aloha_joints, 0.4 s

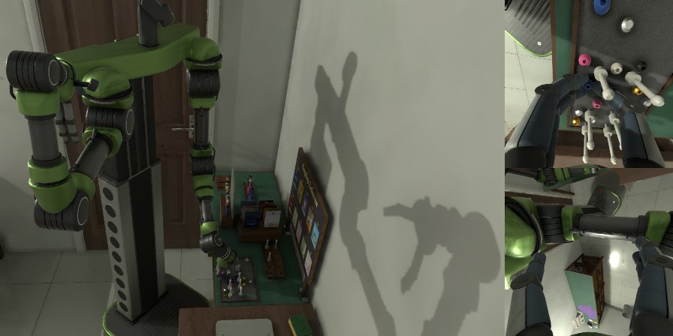R joints 58 78 110 4 108 -3, 188 -404 1668, -23 36 -90, 56 -71 -42, 126, tips 0 -75 146, 12 74 147, -12 74 147. L joints -41 -3 64 -46 -66 -73, 363 75 742, 2 1 -100, 71 70 2, 6, tips 0 14 147, 12 -9 147, -12 -10 147. Torso joints 797. Base. Camera 1020 -940 2165, -42 71 -56, 83 55 9
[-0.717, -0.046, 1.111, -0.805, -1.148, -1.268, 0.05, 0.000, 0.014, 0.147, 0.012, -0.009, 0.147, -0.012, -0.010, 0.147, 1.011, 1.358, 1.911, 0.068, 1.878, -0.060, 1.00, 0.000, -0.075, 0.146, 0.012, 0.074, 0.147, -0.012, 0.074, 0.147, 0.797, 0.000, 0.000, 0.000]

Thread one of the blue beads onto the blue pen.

[-0.718, -0.068, 1.169, -0.791, -1.174, -1.298, 0.00, 0.000, 0.009, 0.145, 0.012, -0.008, 0.146, -0.012, -0.008, 0.146, 1.011, 1.359, 1.911, 0.068, 1.877, -0.060, 1.00, 0.000, -0.075, 0.146, 0.012, 0.074, 0.147, -0.012, 0.074, 0.147, 0.797, 0.000, 0.000, 0.000]
